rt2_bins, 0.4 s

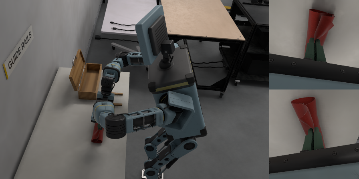R 442 -20 80, 7 23 -97, -100 1 -7, 3. L 445 143 79, 6 -11 -99, 100 -2 7, 3. Base. Camera 291 1263 1331, -2 -77 -63, -100 -4 8

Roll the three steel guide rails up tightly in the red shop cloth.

0 87 128 104 127 104 128 242 87 128 105 128 103 128 242 128 128 128
